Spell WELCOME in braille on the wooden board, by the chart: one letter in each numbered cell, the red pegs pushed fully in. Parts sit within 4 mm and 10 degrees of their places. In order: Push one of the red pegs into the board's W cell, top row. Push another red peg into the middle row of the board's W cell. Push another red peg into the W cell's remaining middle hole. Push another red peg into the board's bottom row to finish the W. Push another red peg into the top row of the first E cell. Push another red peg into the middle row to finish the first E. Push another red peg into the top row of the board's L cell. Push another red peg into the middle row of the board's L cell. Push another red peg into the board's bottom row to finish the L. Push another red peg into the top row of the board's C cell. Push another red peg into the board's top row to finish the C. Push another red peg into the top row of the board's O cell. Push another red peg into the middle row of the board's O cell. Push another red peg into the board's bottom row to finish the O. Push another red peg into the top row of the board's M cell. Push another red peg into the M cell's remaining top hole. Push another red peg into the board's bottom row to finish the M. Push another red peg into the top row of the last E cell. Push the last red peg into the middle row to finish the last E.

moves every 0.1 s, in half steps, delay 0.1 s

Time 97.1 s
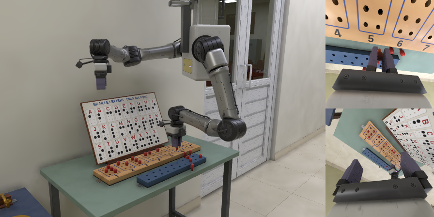C513 R429551573500600500484500599094e454518650 L514635610499600500572500569014e571596555

L444514543
L468526524
L487528509
L497520503
hold
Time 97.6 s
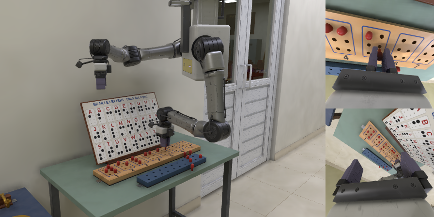C513 R429551573500600500484500599094e454518650 L504640618500600500572500569014e564599562

L501502501
hold
hold
hold
L499504499
L499510499
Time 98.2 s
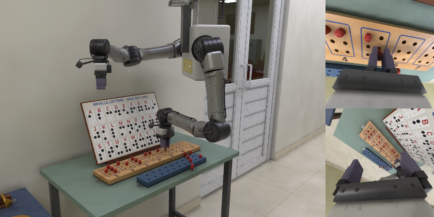C513 R429551573500600500484500599094e454518650 L504641618499600500572500569014e564599562

L500516500
L500520500
L500526500
L500532500
L500526500
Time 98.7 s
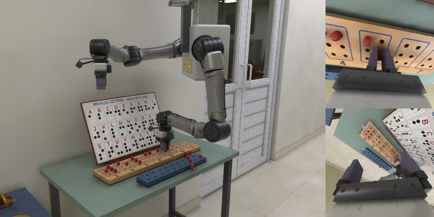C513 R429551573500600500484500599094e454518650 L503646618500600500572500569014e564599562

hold
hold
L501506499
L501502499500500500510
L500500500500500500506
hold
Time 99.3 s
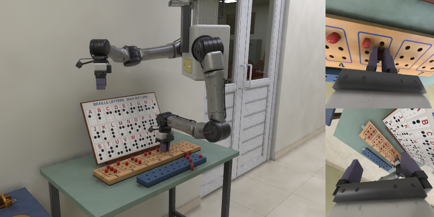C513 R429551573500600500484500599094e454518650 L503647618500600500572500569014e564599562

hold
L500500500
hold
L501496499500500500506
L501474499
L504452496
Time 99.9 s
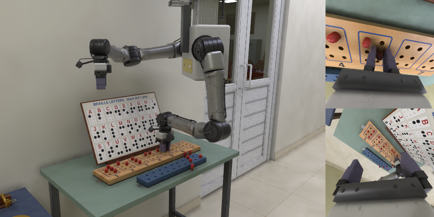C513 R429551573500600500484500599094e454518650 L504646618500600500572500569020e564599562

L521454481
L541470465
L557486453
L562496449
L561500448
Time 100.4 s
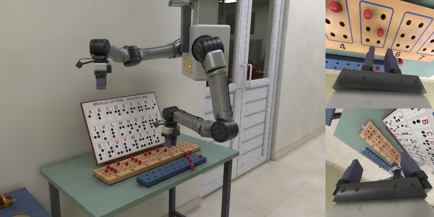C513 R429551573500600500484500599094e454518650 L515637609499600500572500569026e574595552

L561502448
L560502450
L559502452
L552506456
L541510465
